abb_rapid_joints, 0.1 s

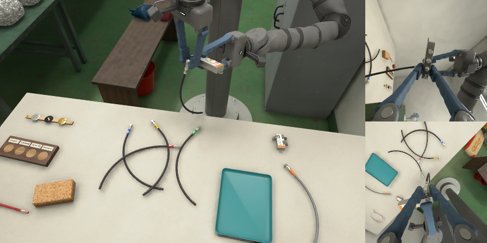R joints 93 9 -70 54 130 -139 -43, 661 -75 296, 3 -3 -100, -65 -76 0, 18. L joints 46 31 -66 105 -48 -27 13, 637 -43 283, 73 -64 25, -29 4 96, 16. Camera 1228 13 753, -61 -13 -78, -16 99 -4
T_ROB_R: MoveAbsJ [93.0,8.7,-69.8,54.3,130.5,-139.0,-42.6], vmax, fine, tool0;
T_ROB_R: g_MoveTo 17.9;
T_ROB_L: MoveAbsJ [46.2,30.5,-65.9,105.1,-48.4,-27.4,12.7], vmax, fine, tool0;
T_ROB_L: g_MoveTo 16.4;

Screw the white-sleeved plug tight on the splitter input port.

T_ROB_L: MoveAbsJ [37.8,26.4,-55.6,104.3,-45.6,-19.3,28.5], vmax, fine, tool0;
T_ROB_L: g_MoveTo 0.4;
